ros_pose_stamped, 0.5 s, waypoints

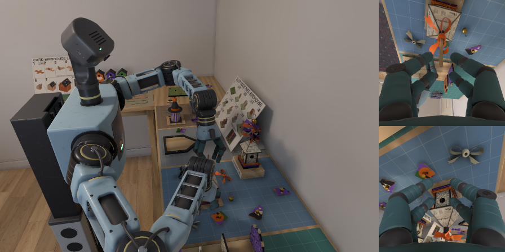R 385 -153 967, 13 28 -95, -92 39 -1, 24, tips 19 -21 131, 19 20 131, -19 21 131, -19 -21 131. L 429 -47 1069, 5 -30 -95, 98 19 -1, 26, tips 19 21 131, 19 -21 131, -19 -19 131, -19 20 131. Base. Camera 248 -726 1636, 13 85 -52, 99 -16 -1
right_pose: {position: {x: 0.3850, y: -0.1533, z: 0.9672}, orientation: {x: -0.548, y: 0.822, z: 0.083, w: 0.132}}
right_gripper: {position: 0.0245}
right_thumb: {thumb_x: 0.0186, thumb_y: -0.0206, thumb_z: 0.1311}
right_index: {index_x: 0.0186, index_y: 0.0201, index_z: 0.1313}
right_middle: {middle_x: -0.0186, middle_y: 0.0207, middle_z: 0.1312}
right_ring: {ring_x: -0.0186, ring_y: -0.0206, ring_z: 0.1312}
left_pose: {position: {x: 0.4290, y: -0.0468, z: 1.0695}, orientation: {x: 0.630, y: 0.761, z: -0.099, w: 0.115}}
left_gripper: {position: 0.0256}
left_thumb: {thumb_x: 0.0185, thumb_y: 0.0206, thumb_z: 0.1307}
left_index: {index_x: 0.0186, index_y: -0.0212, index_z: 0.1309}
left_middle: {middle_x: -0.0186, middle_y: -0.0195, middle_z: 0.1306}
left_ring: {ring_x: -0.0186, ring_y: 0.0200, ring_z: 0.1308}
base: {forward: 0.0000, left: 0.0000, turn_left: 0.000}

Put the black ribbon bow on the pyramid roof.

right_pose: {position: {x: 0.3029, y: -0.0313, z: 0.9420}, orientation: {x: -0.498, y: 0.853, z: 0.078, w: 0.136}}
right_gripper: {position: 0.0248}
right_thumb: {thumb_x: 0.0186, thumb_y: -0.0203, thumb_z: 0.1315}
right_index: {index_x: 0.0186, index_y: 0.0205, index_z: 0.1313}
right_middle: {middle_x: -0.0186, middle_y: 0.0203, middle_z: 0.1314}
right_ring: {ring_x: -0.0186, ring_y: -0.0202, ring_z: 0.1315}
left_pose: {position: {x: 0.4179, y: 0.0619, z: 1.1020}, orientation: {x: 0.596, y: 0.788, z: -0.094, w: 0.122}}
left_gripper: {position: 0.0252}
left_thumb: {thumb_x: 0.0185, thumb_y: 0.0207, thumb_z: 0.1306}
left_index: {index_x: 0.0186, index_y: -0.0209, index_z: 0.1309}
left_middle: {middle_x: -0.0186, middle_y: -0.0205, middle_z: 0.1306}
left_ring: {ring_x: -0.0186, ring_y: 0.0205, ring_z: 0.1307}
base: {forward: 0.0001, left: 0.0000, turn_left: 0.000}
